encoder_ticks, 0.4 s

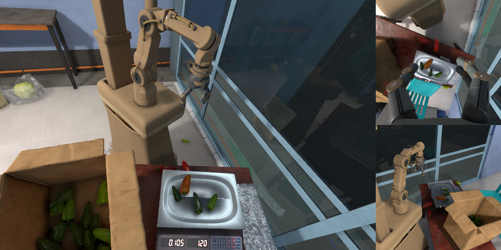R joints -6 7 88 -32 103 -96, 328 30 415, 0 1 -100, 35 94 1, 69, tips 0 -45 122, 10 39 123, -10 39 123. Torso joints 316. Camera 606 -394 825, -38 56 -73, 73 67 14
1982,2127,3048,1688,3220,957,69,0,-45,122,10,39,123,-10,39,123,316

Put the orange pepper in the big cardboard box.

2090,2280,3063,1778,2993,1099,58,0,-42,122,10,32,123,-10,32,123,316
